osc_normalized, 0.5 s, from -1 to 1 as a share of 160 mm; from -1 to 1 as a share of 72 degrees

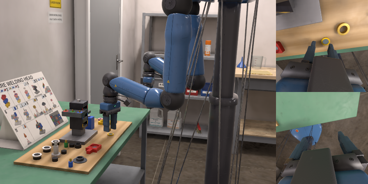R 292 -325 970, 0 0 -100, 0 -100 0, 94. L 378 106 912, 0 1 -100, -35 -94 -1, 39. Base. Camera -88 1485 1395, 23 -95 -21, -97 -24 3

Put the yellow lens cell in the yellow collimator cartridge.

[0.000, 0.000, 0.000, 0.000, 0.000, 0.000, -1.00, -0.008, -0.057, -0.052, 0.001, 0.000, -0.020, 0.17, 0.000, 0.000, 0.000]
